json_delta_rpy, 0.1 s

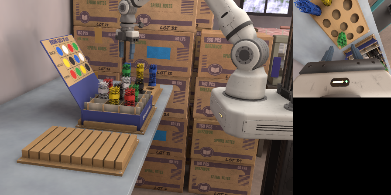R 532 -357 204, 0 0 -100, -76 65 0, 56. Base. Camera 458 1178 447, -2 -96 -28, -100 1 4

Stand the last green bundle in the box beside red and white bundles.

{"arm": {"position": {"x": -0.3, "y": -0.8, "z": -11.8}}}
